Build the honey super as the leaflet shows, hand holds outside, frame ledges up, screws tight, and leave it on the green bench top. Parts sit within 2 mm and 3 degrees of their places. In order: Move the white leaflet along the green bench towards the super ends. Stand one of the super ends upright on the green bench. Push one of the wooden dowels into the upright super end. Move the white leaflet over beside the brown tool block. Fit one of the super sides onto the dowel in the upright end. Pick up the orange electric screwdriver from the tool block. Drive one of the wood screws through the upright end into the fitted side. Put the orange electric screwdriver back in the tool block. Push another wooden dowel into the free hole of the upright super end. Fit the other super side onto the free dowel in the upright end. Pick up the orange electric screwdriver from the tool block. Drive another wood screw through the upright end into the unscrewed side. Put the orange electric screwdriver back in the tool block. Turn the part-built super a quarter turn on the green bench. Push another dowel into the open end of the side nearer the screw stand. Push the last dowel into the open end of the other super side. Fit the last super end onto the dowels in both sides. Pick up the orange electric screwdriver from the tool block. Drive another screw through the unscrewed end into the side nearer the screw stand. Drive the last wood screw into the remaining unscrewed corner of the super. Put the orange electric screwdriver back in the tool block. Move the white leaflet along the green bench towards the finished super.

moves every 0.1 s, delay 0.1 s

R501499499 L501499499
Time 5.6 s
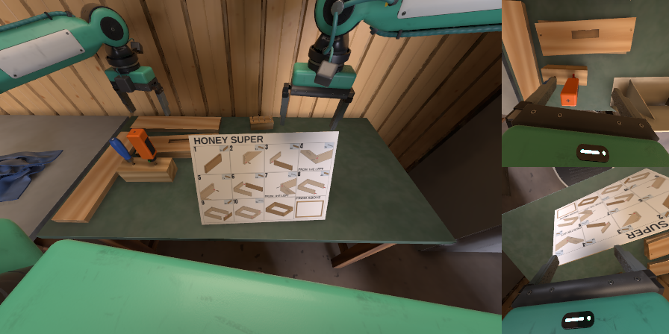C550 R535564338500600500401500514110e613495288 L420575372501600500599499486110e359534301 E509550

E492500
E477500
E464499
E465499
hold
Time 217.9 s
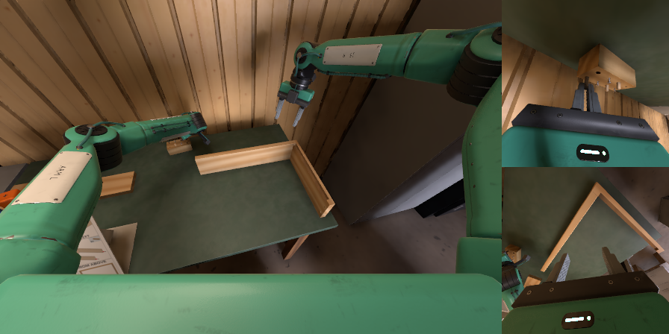C550 R534598388482598488589511457065e601523322 L412644429446571545437500423006e401570326 E500550

R506502489504481501497 L533475489502498490500e497486500
R507503489504481502500 L546480485502497486500e500489501
R507502489504482502500 L552483481502496484500e502493502
R507502489504482501500 L553484478502496484500
R506502489504482501500 L553485477502496484500
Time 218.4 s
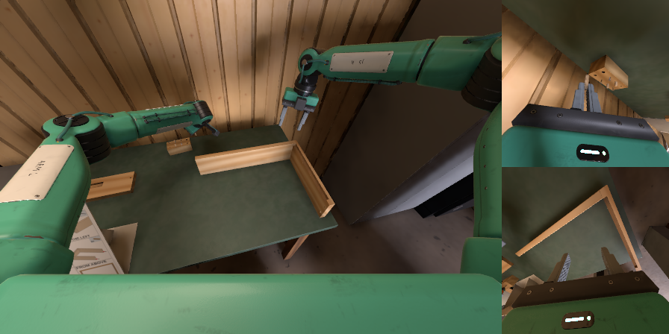C550 R537600383483598489598516490062e607524319 L433633422460580545442517420006e398564326 E500550

R506502489504481501500 L552488475501496484500
R506502489503482501500 L551490474500496484500
R506502489503481501497 L552490472500496484500e506502503
R506502489503482501500e506502496 L551491472500495484500e507502503
R507502488504482501500 L551491471499495484500
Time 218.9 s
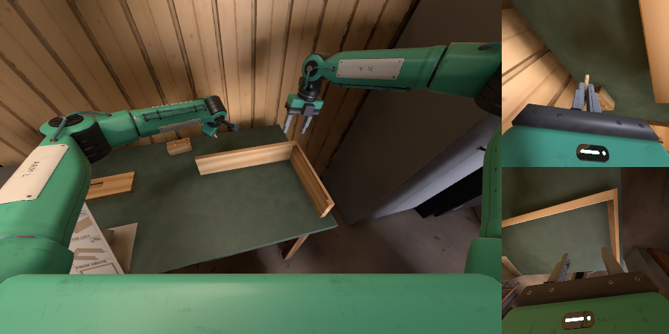C550 R540601378485598490596517522062e612526317 L458627410479587544454531417006e398564326 E500550

R506501489504481501500 L551493469498495484500
R506502488503481501495 L550494468498495484500
R506502489503481500500 L550495468498495485500
R506502489503482500500 L548496467498496485500e512510503
R506502489503482501500 L548497466497496485500
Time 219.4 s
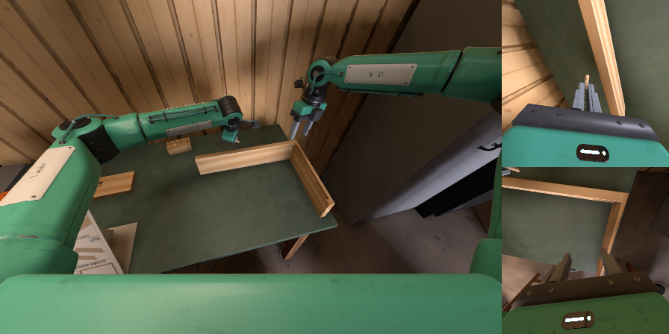C550 R544602372487599491580516557057e618527314 L488623392502591541474540412006e403569328 E500550

R506502489503481501500 L547498465496495484500
R506502489503481501500 L547499464496495485500
R506502489503481500500 L547500464496495485500
R506502489503482500500 L545501464495495485500
R505502489503482501497 L544503462494496485500e517519500
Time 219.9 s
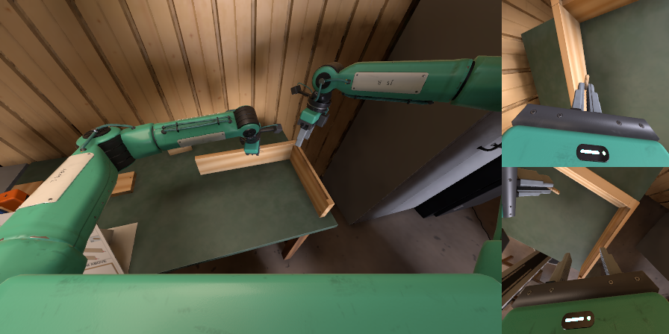C550 R547604367489599492556513582057e623529311 L513623374524590535494538408006e410578328 E500550

R505502489502482501500e506503496 L544504460494496485500
R506502489502481500500e505501496 L544506459494495485500
R506502488503481500500 L542509458494495485500
R505502488503481500500 L539511459493496486500
R505502489502481500500 L536514458493497486500
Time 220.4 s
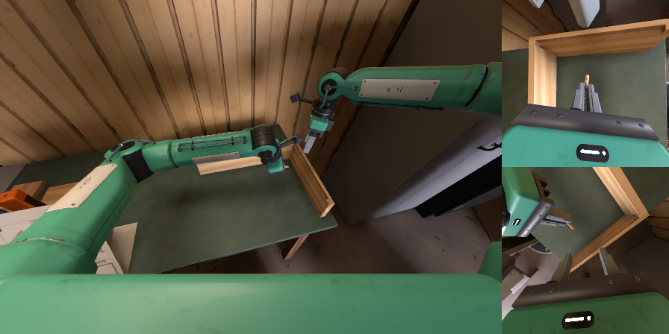C550 R550606362490599493528509596054e626530308 L534626355543586529509528404006e418588327 E500550

R505503490502481500497 L533518456492496486500
R505503489502482500497 L527525457492496486500
R505502489502482500500 L522530458492497486500
R505502489502481500500 L513536464492497487500
R505503489502481500500e506502495 L507539473492498489500
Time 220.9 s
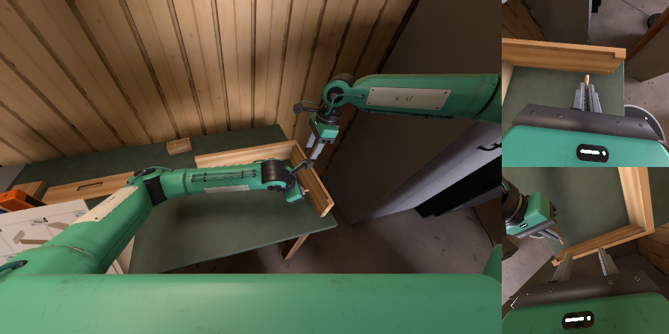C550 R553607357491599494494505600051e630533305 L550638333562576520520510403006e424609318 E500550

R505503489502481500500e505500495 L509538486495499494500
R506502489502481500500 L514533497
R506503489502481500500 L513522501
R506504489502481500500 L507512501
R505504489502481499500
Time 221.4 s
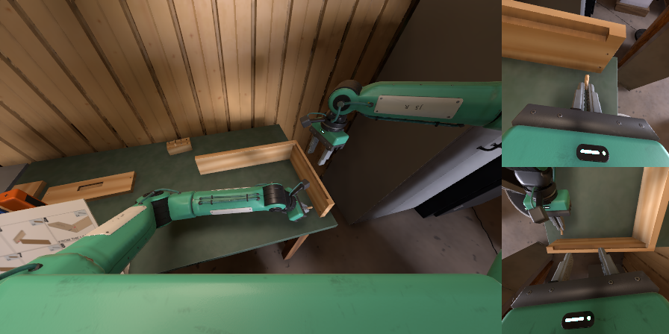C550 R557609352493600495460502591051e634534301 L557656327568571516523500403006e426621309 E500550

R504503489502481499500
R504503489502481500500 L498499499500500499500
R505503490501482500500
R506504490501482499500 L500499499
R505505490502481499500e503501496
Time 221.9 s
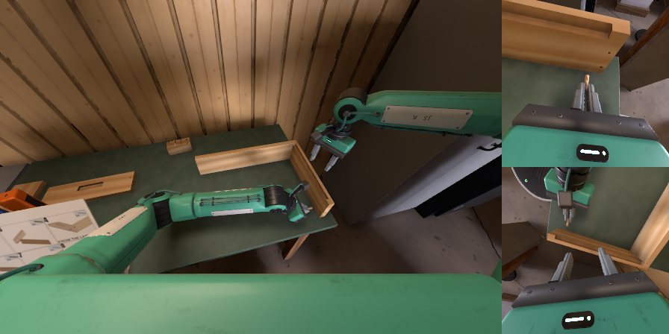C550 R560612347495600496428499570051e639537297 L557657327569571516523500403006e426622309 E500550

R505505490502481500500
R505504490501481500500
R505504490501481499500
R504505490501481499500
R504506490501481499500
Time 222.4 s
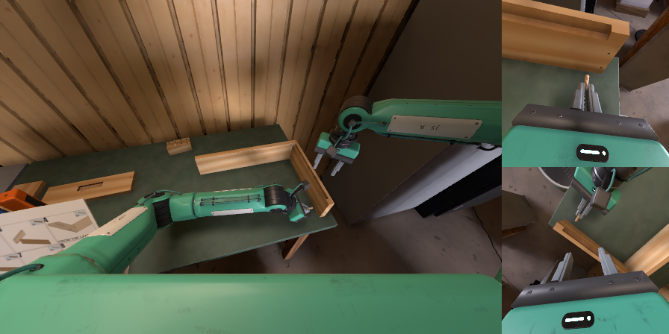C550 R563615342497600498408498540051e642538294 L557657327569571516523500403006e426622309 E500550

R504506490501482499500
R505506491501482499500
R505507491501481499500e503501496
R504507491501481499500
R503507492501481499500
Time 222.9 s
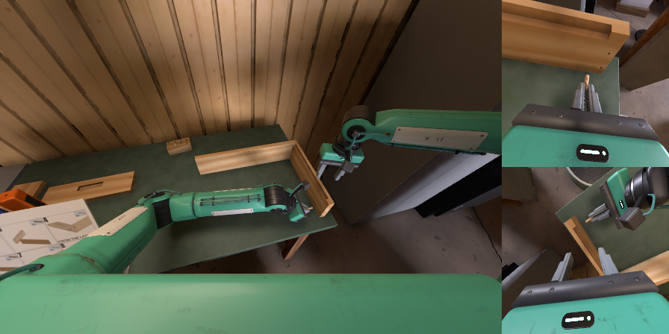C550 R566619337499600499400499507051e644540291 L557657327569571516523500403006e426622309 E500550

R503509492501481499500
R503513493501482499500
R502523495500487499500
R501530497500494500500
R500522498
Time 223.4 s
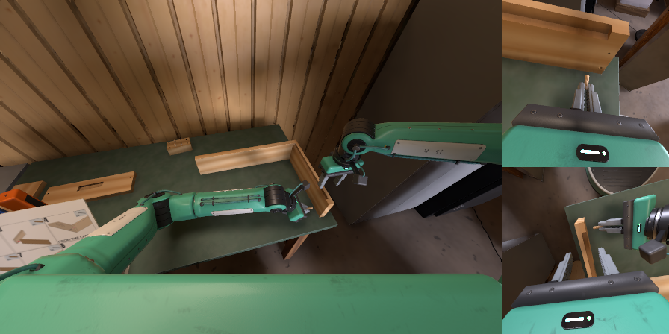C550 R568626335500600500402500478051e645543291 L557657327569571516523500403006e426622309 E500550

hold
hold
hold
hold
hold
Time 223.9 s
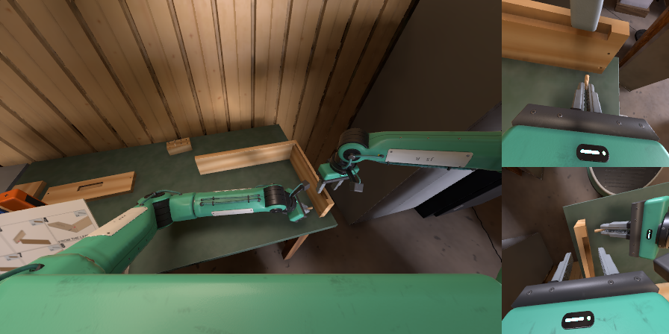C550 R568632334500600500403500477051e645546291 L557657327569571516523500403006e426622309 E500550

hold
hold
L498499499
hold
L498500499
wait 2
R500511500500499500500e498501504
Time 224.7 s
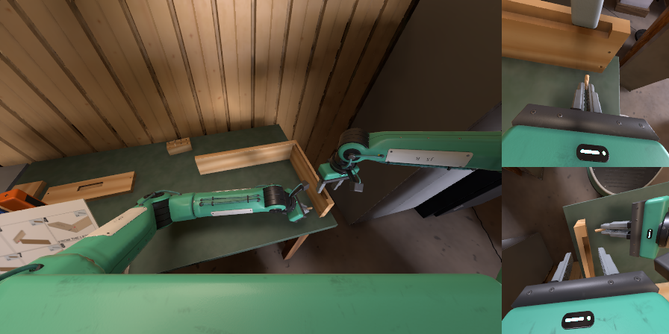C550 R568632334500600500403500477051e645546291 L557657327569571516523500403006e426622309 E500550

R500522501
R499527501
R499527500
R499527499
R499525498
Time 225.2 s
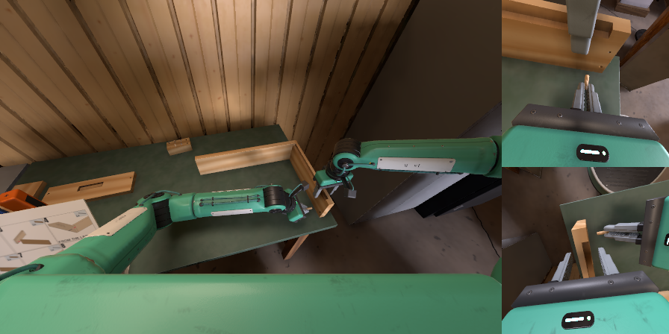C550 R568643335500600499403500476051e643550294 L557657327569571516523500403006e426622308 E500550

R500515499
R499505499
R499499499
R499498499501500499460
R499498499500500499460
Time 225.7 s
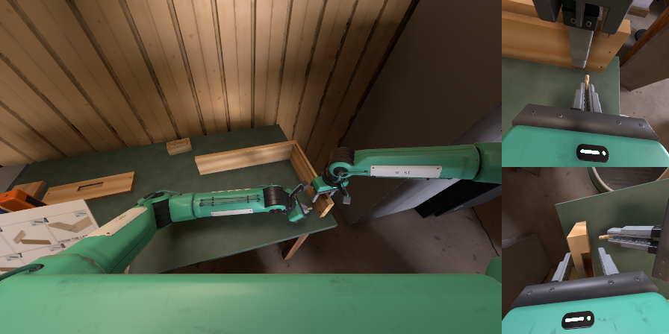C550 R569650335500600500403500476051e642553296 L557657327569571516523500403006e426622308 E500550

R499499499500500500460
R499499499500500500473
hold
hold
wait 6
L504498493
